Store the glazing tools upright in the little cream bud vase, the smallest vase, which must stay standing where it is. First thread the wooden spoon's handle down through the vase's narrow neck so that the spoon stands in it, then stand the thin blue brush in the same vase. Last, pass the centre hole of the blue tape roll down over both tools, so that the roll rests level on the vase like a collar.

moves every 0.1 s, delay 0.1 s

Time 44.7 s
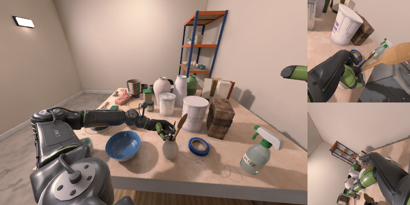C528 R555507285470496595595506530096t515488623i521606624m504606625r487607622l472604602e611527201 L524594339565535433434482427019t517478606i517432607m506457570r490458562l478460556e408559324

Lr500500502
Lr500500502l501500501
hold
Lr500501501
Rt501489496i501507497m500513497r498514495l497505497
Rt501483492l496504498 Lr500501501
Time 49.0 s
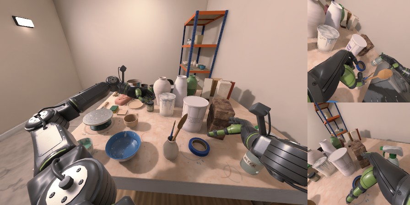C528 R568573333460557572586496551096t516471616i523623616m504624622r483640603l463622587e610549223 L497559368565536433434482427016t517475606i517432607m506457574r490460566l479461559e407560323

R508546514490496493500 L488472513
R507544510490496494500 L489475511
R506535506492497495500 L491481507
R504524502495498496500 L494487504499500500500
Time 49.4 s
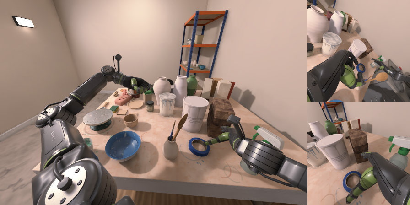C528 R572594339462571559582496557096t516471616i523623616m504624622r483640603l463622587e607554230 L492547374565536433434482427016t517475606i517432607m506457574r490460566l479461559e411559327

R501512500 L497493501
hold
L500498498
hold
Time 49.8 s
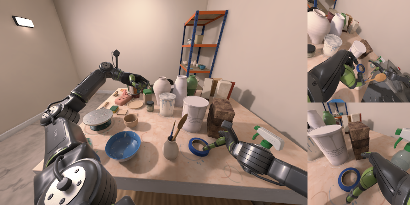C528 R573601340464575555581496559096t516471616i523623616m504624622r483640603l463622587e606556232 L490544376565535433434482427016t517475606i517432607m506457574r490460566l479461559e413558329

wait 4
R500498498
hold
hold
hold
R496505504
R493513511
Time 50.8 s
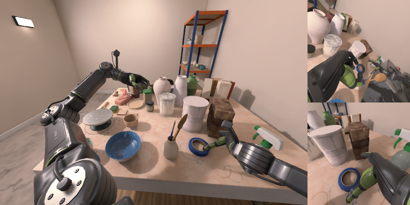C528 R573601340464575555581496559096t516471616i523623615m504624622r483640603l463622587e606556231 L490544376565535433434482427016t517475606i517432607m506457574r490460566l479461559e413558329

R489523518
R486529522
R488528519
R492523512
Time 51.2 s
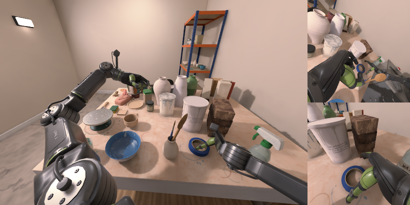C528 R568612349464575555581496559096t516471616i523623615m504624622r483640603l463622587e601563239 L490544376565535433434481427016t517475606i517432607m506457574r490460566l479461559e413558329

R495520506
R497519503e491511508
R498517502
R498514501
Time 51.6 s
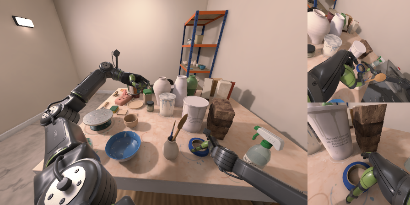C528 R566621352464575555581496559096t516471616i523623615m504624622r483640603l463622587e596569243 L490544375565535433434482427016t517475606i517432607m506457574r490460566l479461559e413558329

R499509500
hold
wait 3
Rt499508504i499493504m500487504
Rt499519508i499487507m500485505
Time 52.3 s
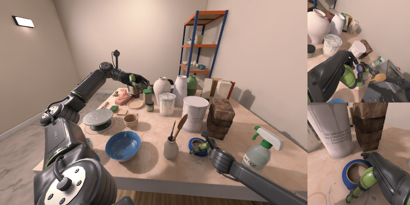C528 R566624353464575555581496559096t516471616i523623615m504624622r483640603l463622587e595572244 L490544375565535433434482427016t517475606i517432607m506457574r490460566l479461559e413558329

Rt497518507i499487506m500485504
Rt497517506i499486506m500485503
Rt494511502m500485502
Rt498509502i499486504m500485502
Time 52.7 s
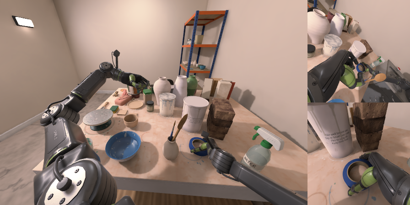C528 R566624353464575555581496559096t515486622i522611622m504610626r483640603l463622587e595572244 L490544375565535433434482427016t517475606i517432607m506457574r490460566l479461559e413558329

Rt502509502m500485502
Rm500485502
Rt503512504i499493502m500485501
Rt502512504i499495502m500485501
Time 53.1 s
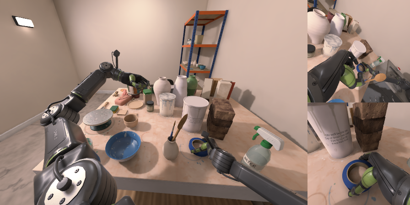C528 R566624353464575555581495558096t514484620i522605624m504604627r483640603l463622587e595572244 L490544375565535433434482427016t517475606i517432607m506457574r490460566l479461559e413558329

hold
hold
R499490498
R499479499
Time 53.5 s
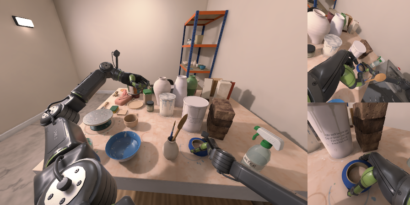C528 R566624353464575556581495558096t516484621i522605624m504603627r483640603l463622587e595572244 L490544375565535433434482427016t517475606i517432607m506457574r490460566l479461559e413558329

R501464500500498500500t502512504
R500454499500496500500
R498448497500495500500
R496446496500494500500t499513504
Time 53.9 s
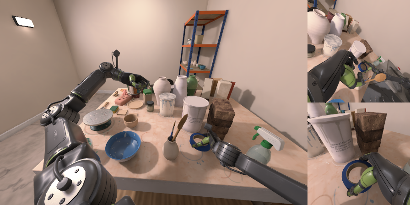C528 R566611352463575554579495561096t518483621i521605625m503603628r483640603l463622587e597563243 L490544375565535433434481427016t517475606i517432607m506457574r490460566l479461559e413558329

R493446494500494500500t496513504m501487501
R490447493500494500500t494513504
R489448492500494500500
R489447492500494500500
